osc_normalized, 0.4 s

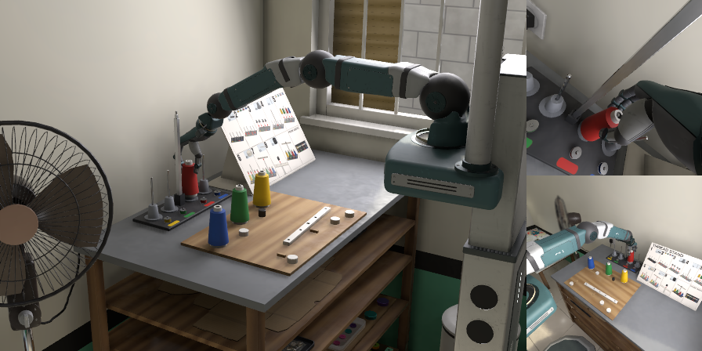R 835 -83 114, -1 0 -100, 99 -13 -1, 37, tips 15 20 124, 24 72 126, 6 73 125. Base. Camera -328 1674 846, 43 -84 -34, -89 -46 0

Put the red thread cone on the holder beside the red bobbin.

[0.002, 0.003, -0.059, 0.000, 0.000, 0.000, 0.55, -0.004, 0.003, 0.007, 0.002, -0.001, 0.003, 0.000, 0.003, 0.004, 0.000, 0.000, 0.000]
